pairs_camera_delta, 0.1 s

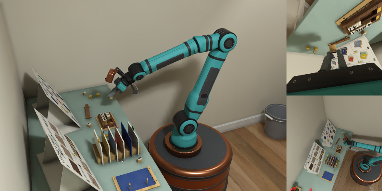R -196 -8 1677, -71 57 41, -9 50 -86, 19. Camera 960, -1 -86 -50

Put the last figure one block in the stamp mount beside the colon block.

position x=+1 y=-6 z=-17 rotation rx=+0.0 ry=-11.6 rz=-6.2 grip=-19
